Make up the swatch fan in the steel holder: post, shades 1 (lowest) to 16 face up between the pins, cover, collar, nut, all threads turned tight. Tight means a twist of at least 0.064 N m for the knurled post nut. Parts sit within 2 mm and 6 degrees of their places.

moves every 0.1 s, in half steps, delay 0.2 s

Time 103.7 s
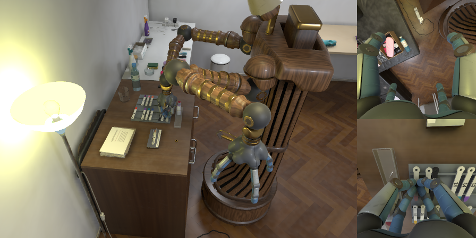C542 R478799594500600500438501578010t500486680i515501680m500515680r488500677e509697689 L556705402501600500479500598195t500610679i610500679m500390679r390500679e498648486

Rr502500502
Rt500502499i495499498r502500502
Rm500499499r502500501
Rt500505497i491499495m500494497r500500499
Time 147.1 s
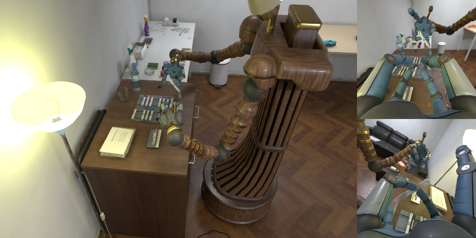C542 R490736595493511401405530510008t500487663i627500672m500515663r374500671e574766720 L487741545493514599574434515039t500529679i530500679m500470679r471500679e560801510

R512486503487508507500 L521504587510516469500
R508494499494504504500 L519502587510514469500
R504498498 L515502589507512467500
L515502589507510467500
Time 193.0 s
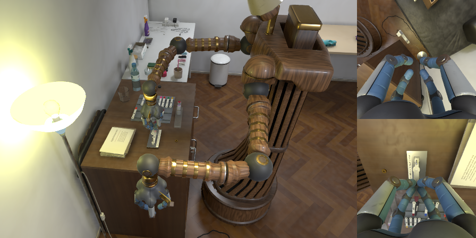C542 R459781544501600498436502576011t500485677i516501677m501516677r484499677e498697642 L470765402500600500503500400033t500526679i526500679m500474678r473500679e574706411

hold
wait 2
R499506492502500500500
R499512484504500500500
R501512488
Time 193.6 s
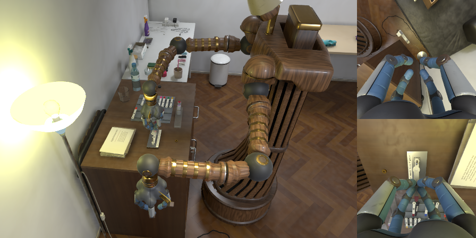C542 R459781544501600498436502576011t500485677i516501677m501516677r484499677e498697642 L470765402500600500504500400033t500526679i526500679m500474678r473500679e574706411

R502508498
R502510504
R502512504
R502514502
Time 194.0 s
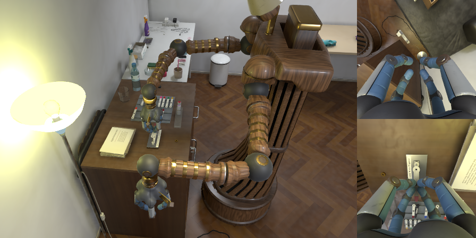C542 R459784542502600500436501576011t500485677i516501677m501516677r484499677e498698638 L470765402500600500504500400033t500526679i526500679m500474678r473500679e574706411

R502516502
R502524502
R502528502e501514488
R502532502e501512486
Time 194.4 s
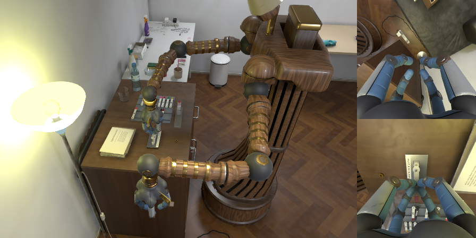C542 R459788542502600500435501576011t500485677i516501677m501516677r484499677e498701638 L470765402500600500504500400033t500526679i526500679m500474678r473500679e574706411

R502530502e503518492
R504526502
R504516502m499495497r506501497
R502508502t500499499i498499498m499499498r502501498
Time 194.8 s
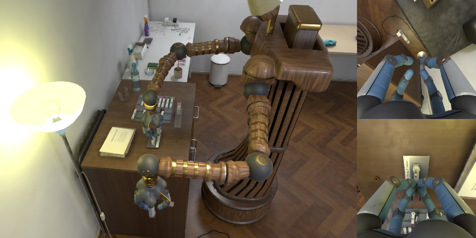C542 R459795542502600500436501576011t500485677i516501677m501516677r484499677e498704637 L470764402500600500504500400033t500526679i526500679m500474678r473500679e574706411

Rt500493501i506499500m499506500r495501500
Rt500489502i511499502m499511502r490501502
Rt500489502i512499502m499512503r489501502
Rt500494501i507500502m500507502
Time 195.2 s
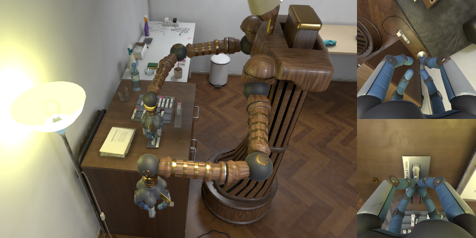C542 R459797542502600500436501576023t500478678i520500677m500520677r480499678e499705637 L470765402500600500504500400033t500526679i526500679m500474678r473500679e574706411

Rt500498500r497500500
Ri501500500
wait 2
R502480502
R502460502
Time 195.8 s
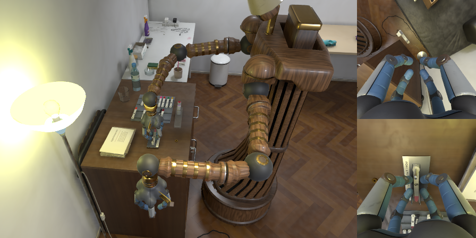C542 R459797542502600500436501576035t500472679i527500679m500527679r473500679e499705637 L470765402500600500504500400033t500526679i526500679m500474678r473500679e574706411

R502434502e498466500
R503422508e498458504
R504448532e498474522
R505486560t500503500i497500500m500497500r502500500e500492548
